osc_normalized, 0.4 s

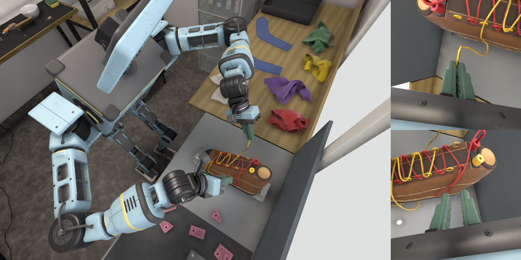R 614 -99 189, 46 61 -65, 81 1 59, 18. L 615 94 193, 57 -22 -79, -81 0 -59, 3. Base. Camera 652 -301 876, -29 40 -87, 84 54 -4

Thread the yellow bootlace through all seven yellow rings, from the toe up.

[0.014, 0.067, -0.021, 0.000, 0.000, 0.000, 0.67, 0.005, -0.566, -0.033, 0.000, 0.000, 0.000, 1.00, 0.000, 0.000, 0.000]
